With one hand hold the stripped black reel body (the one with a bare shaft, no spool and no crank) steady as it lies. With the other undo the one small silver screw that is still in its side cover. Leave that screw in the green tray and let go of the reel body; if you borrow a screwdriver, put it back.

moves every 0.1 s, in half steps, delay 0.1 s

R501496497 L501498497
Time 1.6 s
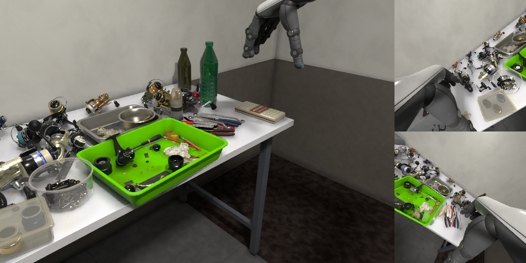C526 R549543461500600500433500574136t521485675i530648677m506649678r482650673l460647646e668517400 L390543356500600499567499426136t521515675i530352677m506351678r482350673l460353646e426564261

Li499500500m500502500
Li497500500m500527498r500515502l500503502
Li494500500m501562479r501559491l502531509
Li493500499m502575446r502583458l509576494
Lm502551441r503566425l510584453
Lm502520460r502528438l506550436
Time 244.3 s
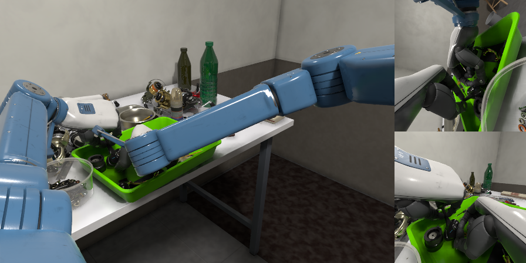C526 R444615447447576537530476592000t524557654i527575656m509562601r486557590l470556581e572543413 L432605451496582557409521465000t521449676i523423678m510436589r486439580l469441572e449557309

Rt500503499m500500496r500500496l500501497
Rt501503499i501497499m500500496r500501496l500501497
R501498497t501504498i501496498m500500496r499501496l500501497
Rt501505498m500500496r499501496l500501497
Rt500503499i500498499m500501497r499501497l500501497
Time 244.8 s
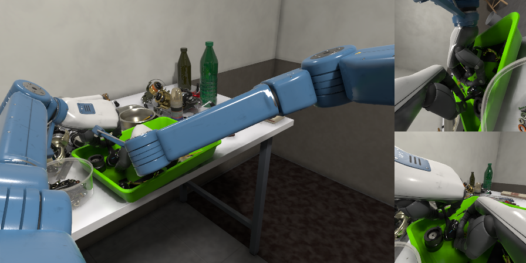C526 R444616447447576537530476592000t525557654i527574656m509562594r486558584l469558576e572543413 L432605451496582557409521465000t521449676i523423678m510436589r486439580l469441572e449557309

Ri500497498r500502498
Rt501504498i501496498m500501498r500502498
Rt501505498i501495497m500501498r500502498l500501499
R501496497
R503494498m500501499
Rt501505497i501495497
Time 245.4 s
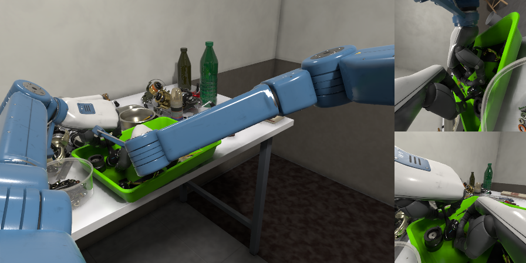C526 R444615446447576537530476592000t524558654i527574656m509564590r486560580l469560573e572543413 L432605451496582557409521465000t521449676i523423678m510436589r486439580l469441572e449557309

R503494498t501506497i501494497r500501499
R502494496
R502494496
Rm500500499l501500499
Rt500501500i500499500m500500498r499501498l500501498
Rt500500499i500500499m500499501r500499501l501499501
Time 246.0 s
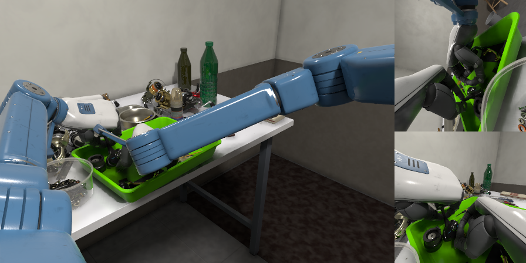C526 R445615446447576537530476592000t524558654i527574656m509564588r486561579l469560572e573543413 L432605451496582557409521465000t521449676i523423678m510436589r486439580l469441572e449557309

Rt500500499i500500499m500499505r500498504l501498504
R501498497497500502500t500500499m500500503r500500504l500500503
R499496498493500504500t500498500i500502500m500500503r500500505l500500504
R500496500489500505500t500496501i499505501m499499510r500499506l500499505
R500498500485500506500t500496501i499505501m499499507r500495507l501497508
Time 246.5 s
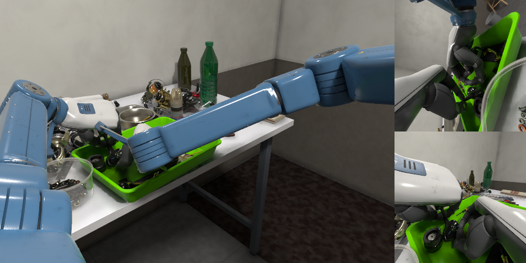C526 R445615446446577534530480593000t524556654i526577656m509563593r486560585l469559577e574543413 L432605451496582557409521465000t521449676i523423678m510436589r486439580l469441572e449557309

R502498499485500506500r500496506l501498506
R502496499489498505500m500500503r500499504l501498504e507496503
R502496499493498504500m500500503l501499502 Lt501492498
R499498498497500502500m500500503r500501502
Rt500501500m500500503
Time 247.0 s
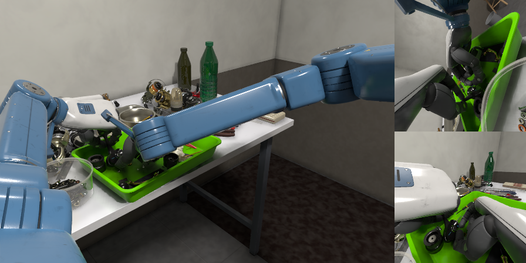C526 R445615446442577526531491595000t524552654i526581657m509562602r486557593l470555584e578542415 L432605451496582557409521465000t521449676i523423678m510436589r486439580l469441572e449556309

R498498497500500500500m500500503
R501498497m500500503
hold
Rm499500501
R501496497500500500500
R501496497501500497500
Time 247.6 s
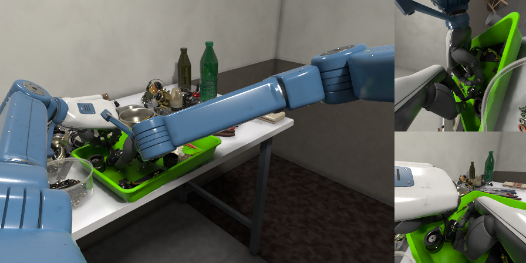C526 R444615446442577526531491595000t524553654i526581657m509561605r486557594l470555585e578542415 L432605451496582557409521465000t521449676i523423678m510436589r486439580l469441572e449556309

R499496498501498494500i501500499
R498496497500498493500
R498496497500498493500
hold
R499500498
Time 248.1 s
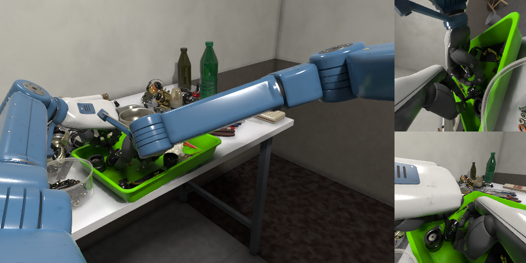C526 R444615446446580525529490595000t524553654i527581656m508561605r486557594l470555585e576541415 L432605451496582557409521465000t521449676i523423678m510436589r486439580l469441572e449556309

hold
R498500497i500500501
R496500498
R501498497i499500501
Ri499500501
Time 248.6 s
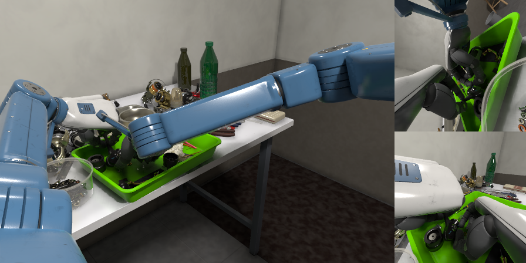C526 R444615446446580525529490595000t524553654i527581656m508561605r486557594l470555585e576542414 L431605451496582557409520465000t521449676i523423678m510436589r486439580l469441572e449556309

hold
R499496498
hold
hold
R501492497500502500500
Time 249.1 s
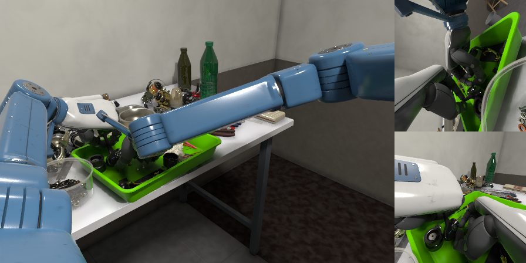C526 R444615446446580525529490595000t524553654i526581657m508561605r486557594l470555585e576542414 L431605451496582557409521465000t521449676i523423678m510436589r486439580l469441572e449556309

R502488496i500499499
R504486495502504499500
R505488497502508499500i501500500 L501498494502500499500
R502490496502510499500 L499500496e498476511
R499494496501512497500m499500500 L499502496502500496500e496472512
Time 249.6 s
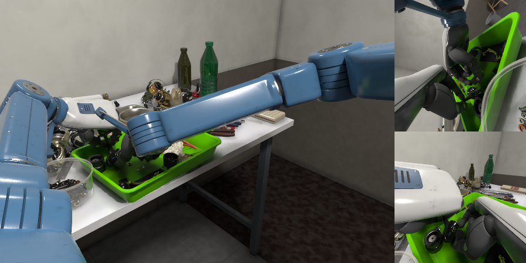C526 R445613446447580528533489594000t524553654i527581657m508561605r486557594l470555585e575541414 L432605451497582558409521465000t521449676i523423678m510436589r486439580l469441572e448556308

R499494496501512497500 L498502497502500496500i501506498e500470514
R498494494502512496500 L498502497504500495500e502474518
R498496497503510498500 L498502497504500495500e505472518
R496498498502510499500 L499502496504500495500e504470519
R499498498502508499500 L499502496502500496500e506466520
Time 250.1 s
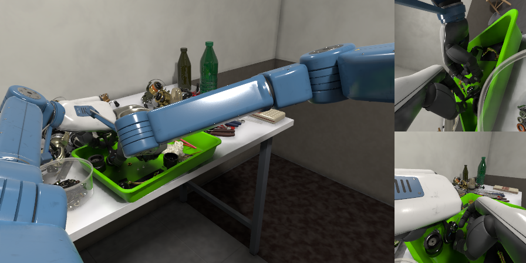C526 R445612446452581534542487590000t524553654i527581657m507561605r486557594l470555585e569542412 L431606451500580560410526466000t521449676i523423678m510436589r486439580l469441572e447553309

R499496496502506499500 L499502496502500496500e507466522
R501496497502504499500 Le508468519
L501500494
hold
hold
